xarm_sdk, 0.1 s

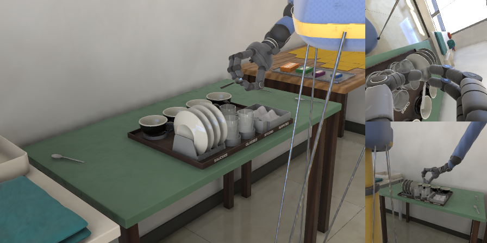R 354 -414 213, 44 78 -45, 59 12 80, 13, tips 0 -20 158, 15 14 159, -15 16 160. Base. Camera 144 954 618, 27 -89 -37, -96 -27 -5
arm.set_servo_cartesian([354.0, -414.5, 213.0, 119.2, -23.9, 137.8])
arm.set_gripper_position(74)
arm.move_thumb(0.0, -20.3, 158.3)
arm.move_index(15.2, 14.5, 159.3)
arm.move_middle(-15.2, 16.4, 159.9)
base.move(0.0, 0.0, 0.0)

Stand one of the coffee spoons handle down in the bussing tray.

arm.set_servo_cartesian([329.0, -444.8, 202.3, 116.8, -42.6, 131.9])
arm.set_gripper_position(0)
arm.move_thumb(0.0, -17.8, 157.0)
arm.move_index(15.2, 12.8, 158.5)
arm.move_middle(-15.2, 13.3, 158.6)
